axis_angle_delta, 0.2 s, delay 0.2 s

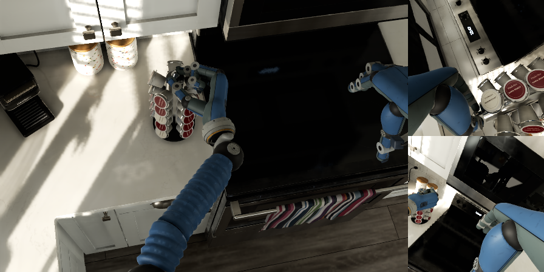R 746 -344 572, 0 0 -100, 100 0 0, 154, tips 26 -17 196, 37 167 199, 7 168 200, -22 168 194. L 1065 58 336, 72 67 -18, -68 73 -5, 3, tips 27 -54 197, 29 -96 200, 11 -70 104, -19 -67 91. Camera 346 216 1603, 38 -14 -92, -20 -98 7

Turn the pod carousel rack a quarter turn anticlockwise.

right position: 0.0 0.1 0.0; rotation: -0.76 -0.62 -0.19 0.1
left position: 0.0 0.0 -0.1; rotation: 0.05 -0.03 1.00 6.1; gripper: 0.0; thumb: 0.1 -1.2 -0.3; index: 0.2 1.4 -0.4; middle: 0.0 -0.2 -0.2; ring: 0.0 -0.2 -0.2
